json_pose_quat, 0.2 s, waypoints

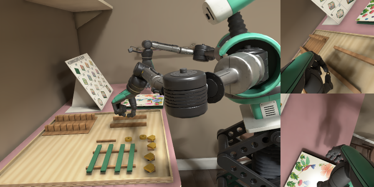R 584 -294 89, 5 64 -77, 0 -77 -64, 70, tips 15 4 124, 21 89 125, 4 89 125, -13 90 122, -27 90 109. L 524 154 48, 0 0 -100, -98 20 -1, 1, tips 17 -34 106, 19 -56 107, 7 -44 67, -10 -41 59, -22 -41 54. Base. Camera 181 981 385, 31 -92 -26, -95 -30 -7
{"right": {"position": [0.584, -0.294, 0.089], "rotation": [0.338, -0.941, 0.008, -0.022], "gripper": 0.070, "thumb": [0.015, 0.004, 0.124], "index": [0.021, 0.089, 0.125], "middle": [0.004, 0.089, 0.125], "ring": [-0.013, 0.090, 0.122], "little": [-0.027, 0.090, 0.109]}, "left": {"position": [0.524, 0.154, 0.048], "rotation": [0.001, -0.634, 0.773, -0.003], "gripper": 0.001, "thumb": [0.017, -0.034, 0.106], "index": [0.019, -0.056, 0.107], "middle": [0.007, -0.044, 0.067], "ring": [-0.010, -0.041, 0.059], "little": [-0.022, -0.041, 0.054]}, "base": [0.000, 0.000, 0.000]}

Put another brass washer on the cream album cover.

{"right": {"position": [0.584, -0.294, 0.088], "rotation": [0.338, -0.941, 0.008, -0.021], "ring": [-0.013, 0.089, 0.122], "little": [-0.028, 0.092, 0.109]}, "left": {"position": [0.521, 0.110, 0.048], "rotation": [0.000, -0.568, 0.823, -0.003], "gripper": 0.000, "thumb": [0.018, -0.036, 0.105], "index": [0.019, -0.054, 0.106], "middle": [0.007, -0.044, 0.066], "ring": [-0.010, -0.042, 0.059], "little": [-0.021, -0.040, 0.054]}}
